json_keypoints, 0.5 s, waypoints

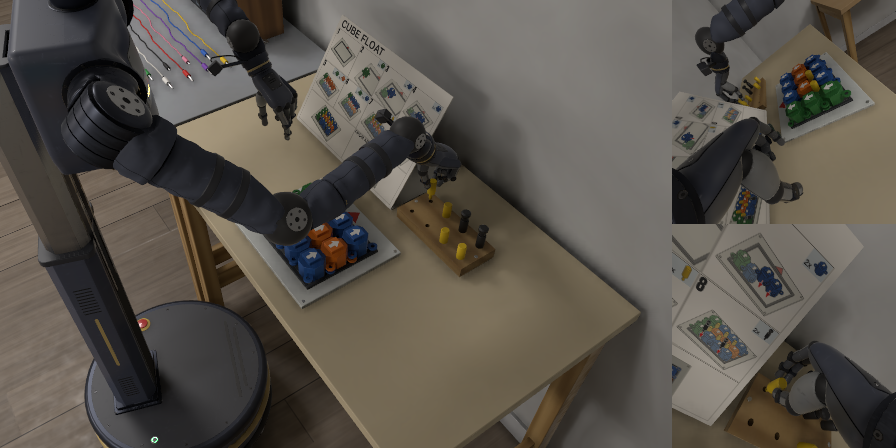R 689 -107 94, 0 0 -100, 95 31 0, 12, tips 16 34 124, 24 61 125, 6 61 125, -10 40 62, -21 39 56. L 385 139 128, 0 0 -100, -50 86 0, 41, tips 15 -8 125, 15 -85 125, 6 -43 74, -10 -40 66, -21 -39 60. Camera 187 -1048 1089, 19 65 -74, 96 -28 0
{"right": {"points": [688.8, -107.0, 214.0, 674.0, -111.6, 93.9, 704.0, -101.8, 94.0], "thumb": [15.5, 34.4, 124.0], "index": [23.7, 61.4, 124.9], "middle": [6.3, 60.5, 125.1], "ring": [-9.8, 40.0, 61.6], "little": [-20.7, 39.3, 55.9]}, "left": {"points": [385.2, 138.7, 248.1, 370.0, 165.2, 128.1, 400.8, 112.1, 128.1], "thumb": [15.4, -7.7, 124.6], "index": [15.1, -85.1, 125.4], "middle": [6.1, -43.2, 73.8], "ring": [-9.8, -40.2, 65.9], "little": [-21.4, -39.1, 59.6]}}

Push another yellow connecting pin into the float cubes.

{"right": {"points": [586.0, -132.8, 251.5, 576.3, -135.6, 131.6, 595.3, -129.5, 131.5], "thumb": [16.3, 43.9, 121.2], "index": [22.8, 55.9, 123.2], "middle": [6.1, 55.1, 123.1], "ring": [-9.7, 40.4, 57.5], "little": [-20.6, 39.4, 52.4]}, "left": {"points": [384.9, 138.5, 248.2, 369.7, 165.0, 128.2, 400.5, 111.9, 128.3], "thumb": [15.4, -8.2, 124.6], "index": [15.2, -84.8, 125.4], "middle": [6.1, -43.2, 73.9], "ring": [-9.9, -40.2, 65.3], "little": [-21.2, -39.1, 59.6]}}
